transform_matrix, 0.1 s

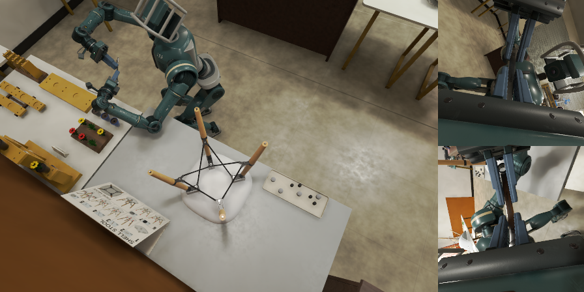R 364 76 1053, -45 67 -59, 63 -23 -74, 14. L 369 123 1041, -51 -85 -13, -60 24 76, 12. Base. Camera 137 1137 2003, -10 -39 -91, -92 38 -6
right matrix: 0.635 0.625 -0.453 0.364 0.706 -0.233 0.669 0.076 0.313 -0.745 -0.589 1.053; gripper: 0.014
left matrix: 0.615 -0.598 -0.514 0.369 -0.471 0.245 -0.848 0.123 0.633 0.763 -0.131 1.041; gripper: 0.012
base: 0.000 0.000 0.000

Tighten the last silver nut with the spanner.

right matrix: 0.636 0.625 -0.453 0.364 0.705 -0.233 0.670 0.076 0.313 -0.745 -0.589 1.053; gripper: 0.000
left matrix: 0.615 -0.599 -0.514 0.369 -0.470 0.245 -0.848 0.123 0.633 0.763 -0.131 1.040; gripper: 0.028
